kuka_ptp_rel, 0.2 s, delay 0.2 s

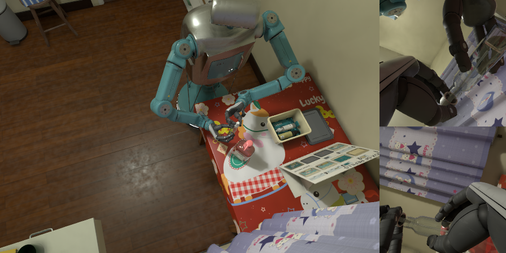R joints 64 44 -108 99 -86 -79 -108, 516 -134 894, 36 74 57, 91 -42 -3, 25, tips 15 26 124, 21 65 125, 4 66 125. L joints 83 14 -111 104 -70 -60 36, 512 -120 970, 90 -24 38, 31 94 -16, 17, tips 15 -31 125, 21 -64 125, 4 -61 124. Torso joints 210. Base. Camera 834 -537 2061, -34 17 -93, 39 92 3

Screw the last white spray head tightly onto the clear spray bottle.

R: GRIP(10.3)
L: PTP_REL {A1 -0.44, A2 -0.10, A3 -0.29, A4 -0.44, A5 -0.84, A6 -0.22, A7 0.14}
L: GRIP(1.7)
